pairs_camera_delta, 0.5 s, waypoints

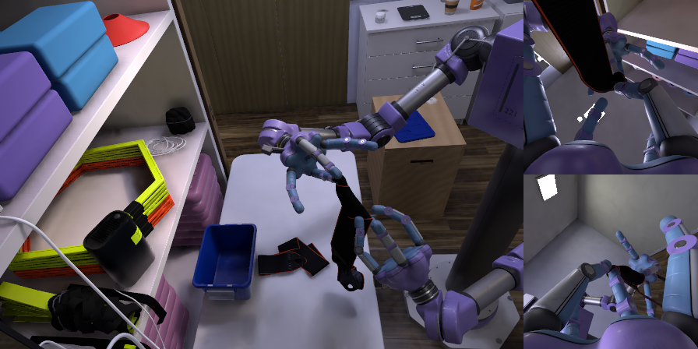R 173 4 812, 50 43 -75, 40 66 64, 0, tips 0 -11 182, 116 0 177, 0 7 182, -115 0 177. L 253 101 819, -54 -81 22, -80 58 17, 26, tips 0 23 179, 146 0 157, 0 -23 178, -144 0 159. Camera 1140, -15 -71 -69

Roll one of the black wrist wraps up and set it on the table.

R: position x=+0 y=+0 z=+0 thumb thumb_x=+0 thumb_y=+15 thumb_z=-8 index index_x=+0 index_y=+0 index_z=+0 middle middle_x=+0 middle_y=-18 middle_z=-9 ring ring_x=+0 ring_y=+0 ring_z=+0 | L: position x=-17 y=-30 z=-1 rotation rx=-0.1 ry=+0.0 rz=+0.0 grip=+1 thumb thumb_x=+0 thumb_y=+0 thumb_z=+0 index index_x=+0 index_y=+0 index_z=+0 middle middle_x=+0 middle_y=+0 middle_z=+0 ring ring_x=-3 ring_y=+0 ring_z=-3
